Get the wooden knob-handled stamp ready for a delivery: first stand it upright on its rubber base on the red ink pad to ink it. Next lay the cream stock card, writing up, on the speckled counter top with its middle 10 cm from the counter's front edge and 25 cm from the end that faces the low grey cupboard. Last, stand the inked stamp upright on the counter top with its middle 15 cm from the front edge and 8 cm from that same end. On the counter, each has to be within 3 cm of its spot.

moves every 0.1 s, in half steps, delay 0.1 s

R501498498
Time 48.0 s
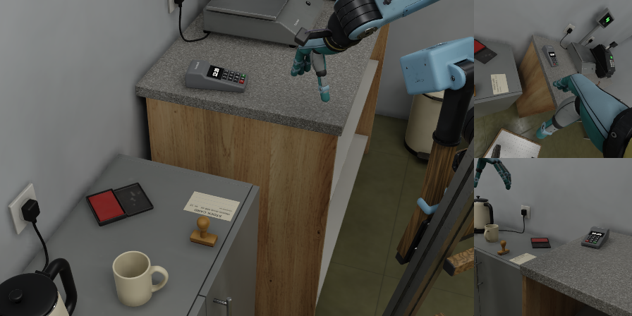C538 R543677546500600500455500590096t515488623i521606624m504606625r487607622l472604602e648597538

R495506497500492500500t500503501i500497501m500496500r500496500l500497501
R485516491502482501500t500507501i500493501m500493500r500493500l500495503
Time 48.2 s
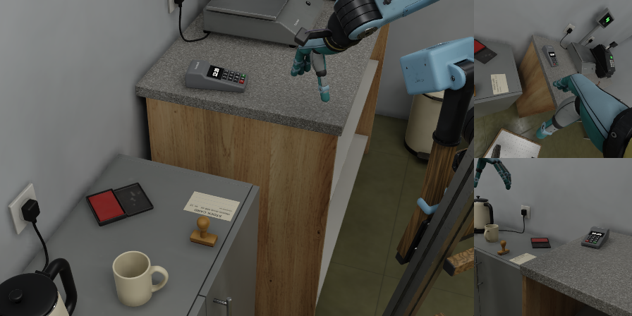C538 R543677546500600500455500589096t515488623i521606624m504606625r487607622l472604602e648597538

R467534484503464502500t500510501i500490501m500490500r500490500l500493504
R446550476505444503500t500511500i500490500m500489500r500490500
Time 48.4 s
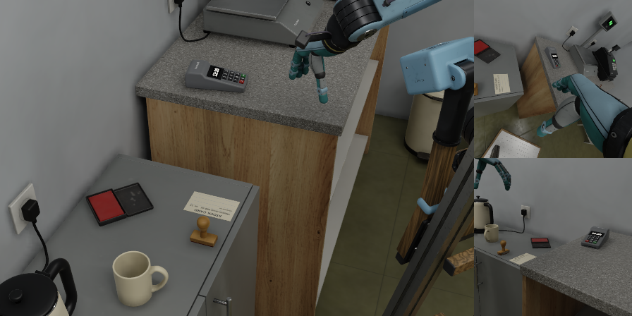C538 R541679545500600501447499585089t515495624i521598626m504599625r488600622l472600605e647597538

R431566471506426506500t500510500i500490500m500489500r500489500l501494503
R422578466506414506500t500511500i500490500m500489500r500489500l501493503
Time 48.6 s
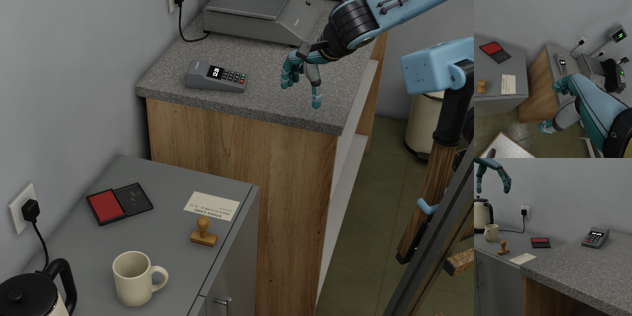C538 R535685543499600502432497573075t515502624i521592625m504592625r488593622l472596607e644597537

R417584463504408509500t500511500i500489500m500489500r500489500l500491503
R415586462504404509500t500506500i500495500m500495500r500495500l500490502
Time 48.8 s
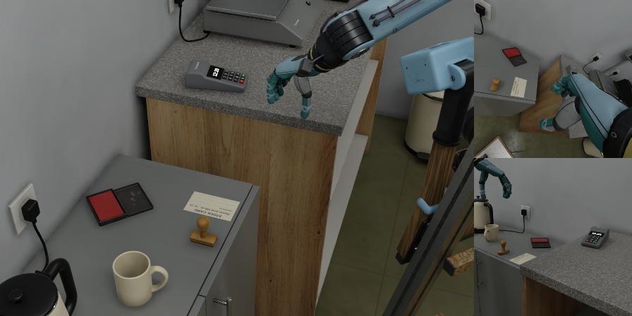C538 R530690541497600503419496558065t515506624i521587626m504587625r488587622l473592608e642597537

R427576466504416509500t500504500i500496500m500495500r500495500l500495500
R445556475502438508500t500499500i500499500m500499500l500496500
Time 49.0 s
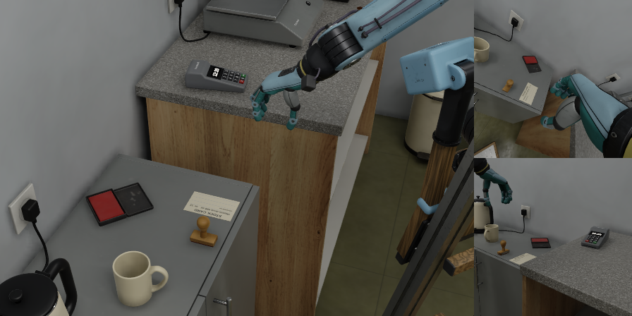C538 R522697537494600503406494534057t515511624i521583626m504583625r488583622l473585610e635597536

R461538483500456507500t500508500i500495500m500498500r500497500l500497500
R470528488499466506500t500501500i500499500m500498500l500499500
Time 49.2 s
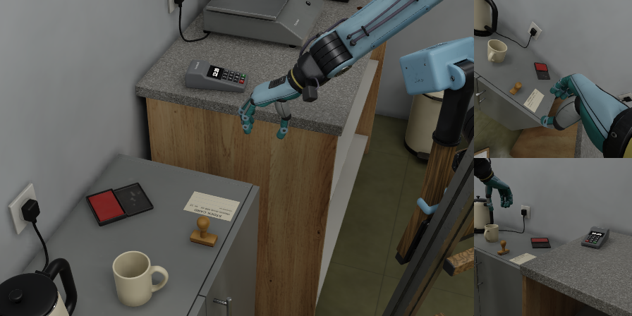C538 R518702535492600502402492517055t515511624i521582626m504582625r488581622l472584609e629598536

R473526490500468504500t500501500i500499500m500499500l500499500
R473526490500470504500t500510499i500494499m500495499
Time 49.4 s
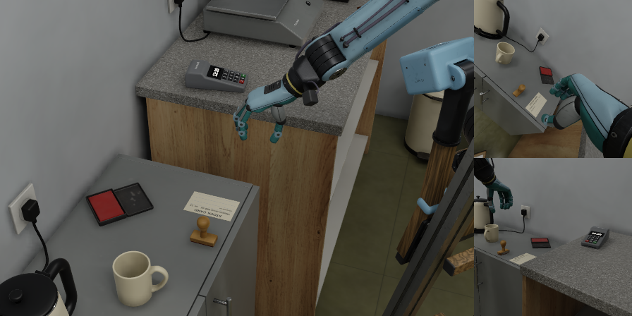C538 R515705534490600501401490507051t515514624i521580626m504581625r488580622l472583609e625599537

R471526489500470504500t500501500i500499500m500499500
R470528488498468503500t500499500
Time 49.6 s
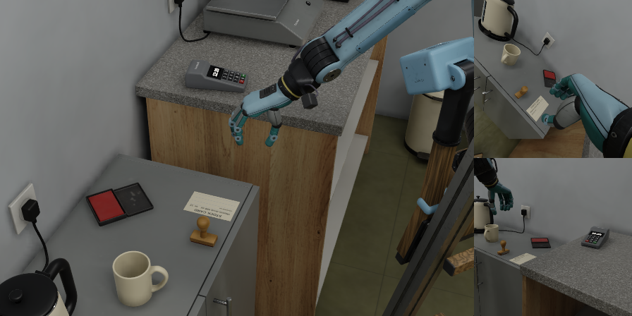C538 R513707534489599501401489498044t515518624i521577625m504578625r488580622l472582609e622600540

R470530488498466503500
R470530488498466503500
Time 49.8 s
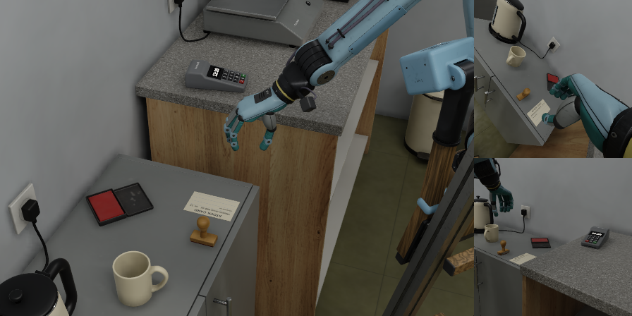C538 R510710533489599499401489489048t515516624i521578625m504579625r488580622l472582609e618601545

R471528487497466505500
R469528485497464505500
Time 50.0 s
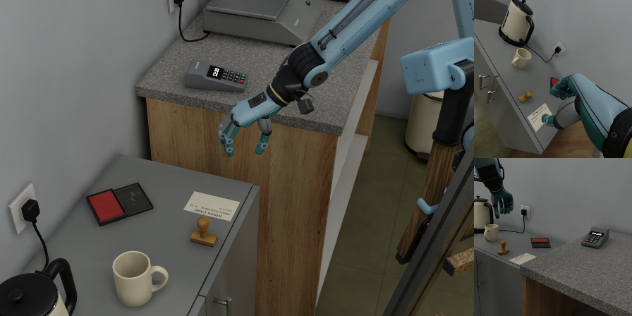C538 R507712532488599498403488479049t515515624i521579626m504579625r488580622l472582609e613604553

R461538483497458505500
R451546481497448505500e419600661
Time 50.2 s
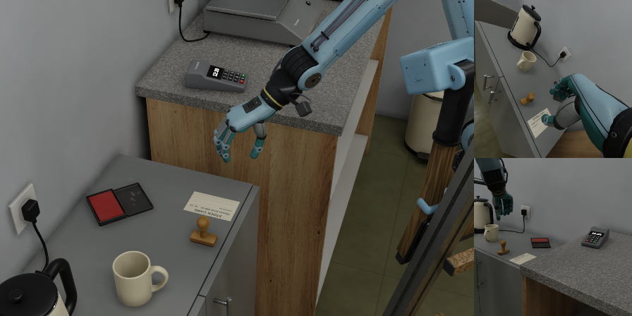C538 R505715530487599496406486469049t515515624i521579626m504579625r488580622l472582609e609607562

R443556479497440505500e407638680
R441562478496436507500e402670677
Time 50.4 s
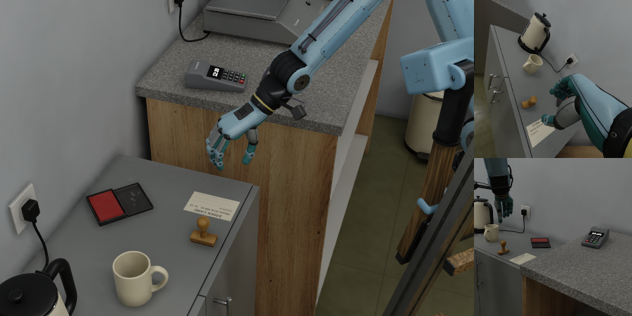C538 R500719529487599494412485455049t515515624i521579626m504579625r488580622l472582609e603614574

R439572477496436507500e401692655
R442580476494440506500e404696617
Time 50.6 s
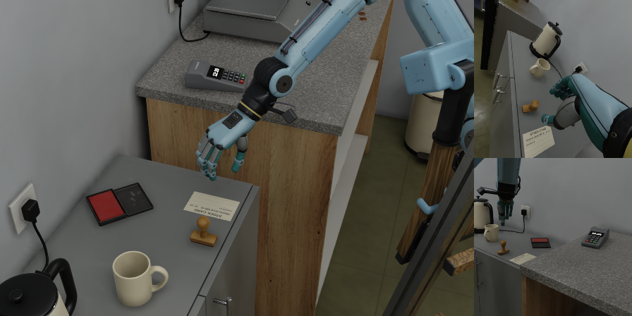C538 R495725527487599490422483439049t515515624i521579626m504579625r488580622l472582609e594627589

R449592476495448504500e413680576
R462596479495460504500e428654545
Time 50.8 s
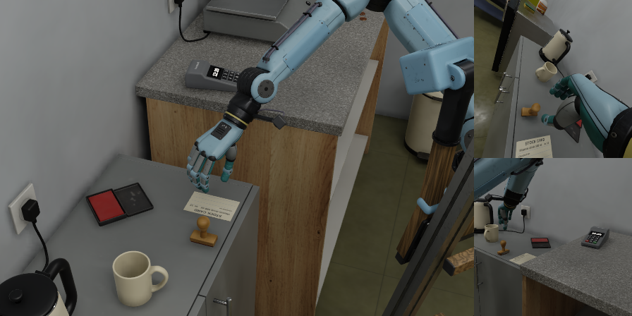C538 R490732525487598486434481427049t515515624i521579626m504579625r488580622l472582609e586643601

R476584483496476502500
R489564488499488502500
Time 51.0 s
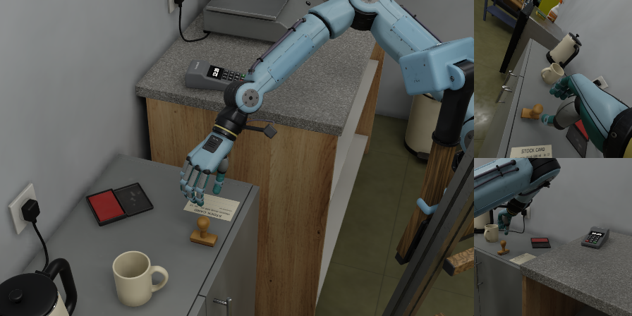C538 R487740523488598484443480420049t515515624i521579626m504579625r488580622l472582609e579657605

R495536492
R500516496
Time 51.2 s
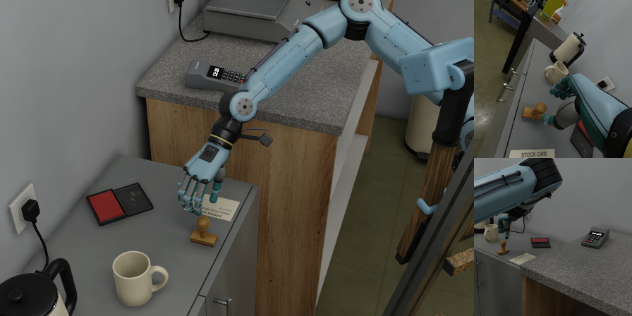C538 R485746522489598483446480418049t515515624i521579626m504579625r488580622l472582609e575665606

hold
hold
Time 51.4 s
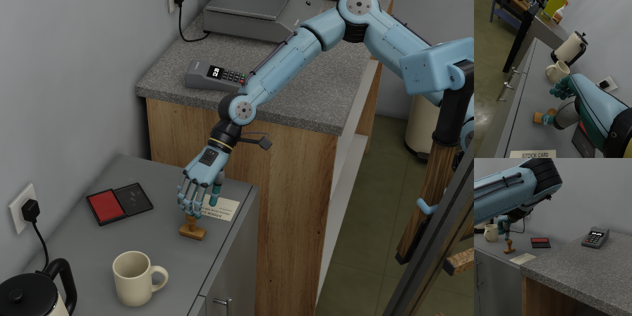C538 R485746522489598483446480418049t515515624i521579626m504579625r488580622l472582609e575666606

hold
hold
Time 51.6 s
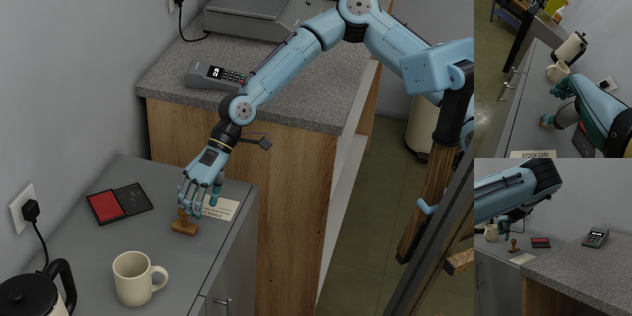C538 R485747522488598483446480418049t515515624i521579626m504579625r488580622l472582609e575666606

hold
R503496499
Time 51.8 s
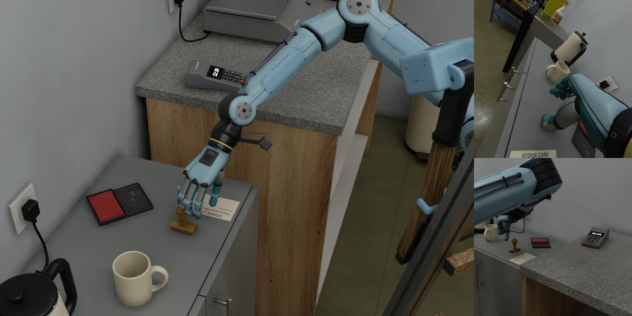C538 R485747522488598483446480418049t515515624i521579626m504579625r488580622l472582609e575666606

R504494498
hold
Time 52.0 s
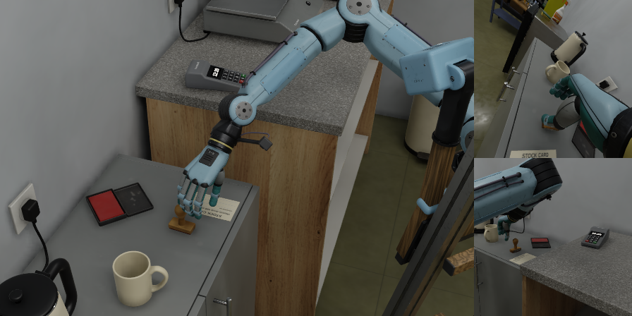C538 R485746522488598483446480418049t515515624i521579626m504579625r488580622l472582609e575666606

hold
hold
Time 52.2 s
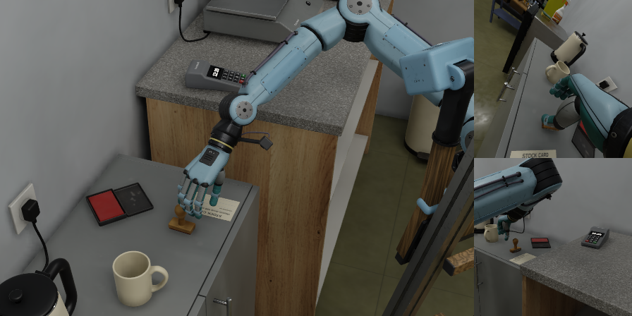C538 R486746522488598483446480418049t515515624i521579626m504579625r488580622l472582609e575665606

R488492511500508500500
R474486526500516500500
R457486544500524500500
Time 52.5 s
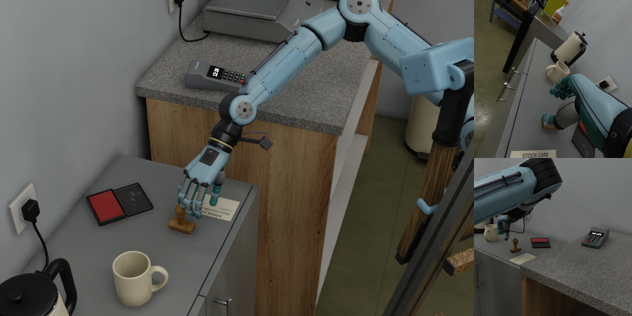C538 R485746522488598483445480419049t515515624i521579626m504579625r488580622l472582609e575665606

R444492552500526500500
R444504548500522500500
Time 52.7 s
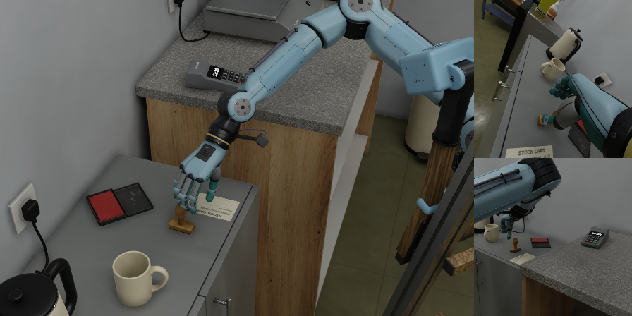C538 R482745525487598484440479423049t515515624i521579626m504579625r488580622l472582609e576663605

R454510537
R473510521
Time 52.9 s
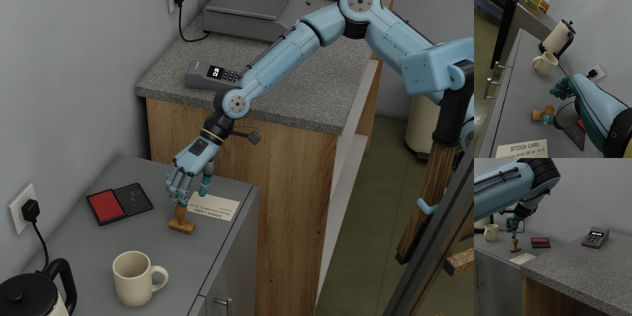C538 R477745530487598485434480427049t515515624i521579626m504579625r488580622l472582609e575663604

hold
R498500503
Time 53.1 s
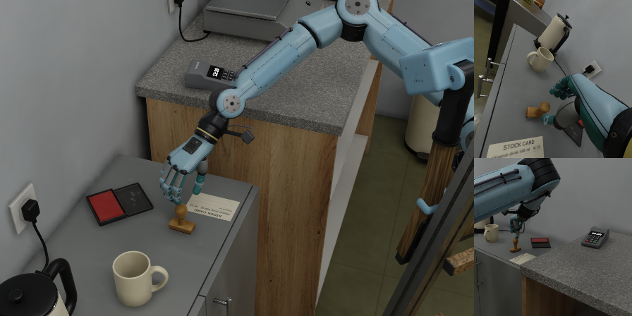C538 R473746533486598485433480429049t515515624i521579626m504579625r488580622l472582609e574665604

hold
hold
R498510496
